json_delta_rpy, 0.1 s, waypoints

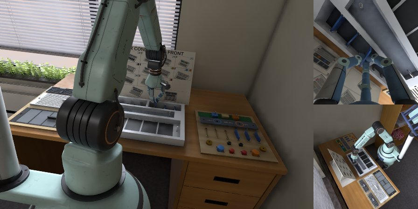R 437 -97 70, 3 -4 -100, -31 95 -5, 2, tips 0 -11 147, 7 4 146, -7 4 146. Base. Camera -364 -177 562, 84 7 -54, 13 -99 7

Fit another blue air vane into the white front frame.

{"arm": {"position": {"x": 1.5, "y": 0.1, "z": -4.3}, "rotation": {"roll": -1.5, "pitch": -0.9, "yaw": 0.0}, "grip": 0.00, "thumb": {"thumb_x": 0.0, "thumb_y": 9.6, "thumb_z": -4.4}, "index": {"index_x": -5.0, "index_y": -7.8, "index_z": -4.8}, "middle": {"middle_x": 4.2, "middle_y": -8.7, "middle_z": -4.1}}, "base": {"forward": 0.5, "left": 0.1, "turn_left": 0.0}}
